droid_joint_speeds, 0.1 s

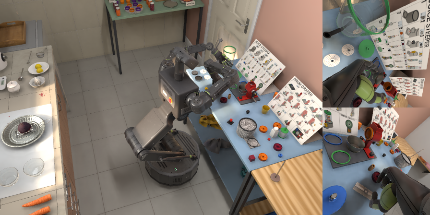R joints 108 -4 -107 91 -84 108 -20, 414 10 77, 0 0 -100, 33 -94 0, 16, tips 17 25 107, 17 69 108, 6 43 74, -10 40 66, -21 39 60. L joints 72 46 -59 84 104 -54 109, 609 116 187, 14 -99 -2, -52 -9 85, 68, tips 15 -5 124, 24 -89 126, 6 -88 125, -10 -40 66, -22 -39 59. Torso joints 264. Base. Camera -804 -1212 1569, 34 60 -72, 87 -49 0

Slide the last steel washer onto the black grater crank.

[-0.43, 0.01, 0.07, 0.00, -0.38, 0.10, 0.12, 0.83, 0.000, 0.000, 0.000, 0.000, 0.000, 0.000, 0.000, 0.000, 0.000, 0.000, 0.000, 0.000, 0.000, 0.000, 0.000, -0.01, 0.00, 0.00, 0.02, -0.01, 0.02, 0.00, 0.29, 0.000, 0.000, 0.000, 0.000, 0.000, 0.000, 0.000, 0.000, 0.000, 0.000, 0.000, 0.000, 0.000, 0.000, 0.000, 0.007, 0.000, 0.000, 0.00]
